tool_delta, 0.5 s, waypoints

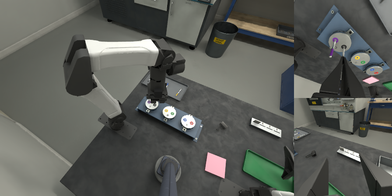R 542 505 125, -5 27 96, 99 -14 9, 75. L 38 521 349, 0 97 -26, 100 1 3, 4. Camera 633, 0 83 56, 100 0 0

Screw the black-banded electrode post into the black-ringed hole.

R500500500500500500500 L500500500500500501515
